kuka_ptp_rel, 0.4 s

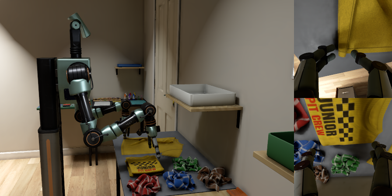R joints 6 9 113 10 -110 -87, 466 -268 875, 17 1 -99, -1 100 1, 126, tips 0 -75 146, 12 74 147, -12 74 147. L joints -7 3 115 3 -107 71, 370 248 796, 0 0 -100, -35 -94 0, 36, tips 0 27 145, 12 -26 147, -12 -25 146. Torso joints 739. Base. Camera 141 -1585 1413, 20 96 -18, 98 -21 1

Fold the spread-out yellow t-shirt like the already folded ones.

L: PTP_REL {A1 0.07, A2 0.00, A3 -1.56, A4 -0.03, A5 1.48, A6 -0.08}
L: GRIP(36.0)
